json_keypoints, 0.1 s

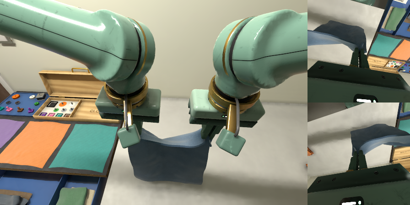R 336 -80 1185, 14 0 -99, -7 100 -1, 4. L 324 87 1181, 14 1 -99, -6 100 0, 4. Base. Head 9 43. Camera 121 13 1466, 72 11 -68, 15 -99 0
{"right": {"points": [318.5, -80.7, 1303.5, 336.3, -92.2, 1184.8, 334.8, -68.4, 1184.7]}, "left": {"points": [308.0, 85.1, 1300.0, 323.8, 98.5, 1181.2, 325.2, 74.5, 1181.1]}, "base": [0.0, 0.0, 0.000], "head": [0.152, 0.751]}

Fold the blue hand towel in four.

{"right": {"points": [315.3, -83.2, 1282.1, 333.0, -94.1, 1163.4, 331.6, -71.7, 1163.3]}, "left": {"points": [304.3, 85.4, 1278.6, 320.1, 98.6, 1159.8, 321.4, 75.2, 1159.7]}}
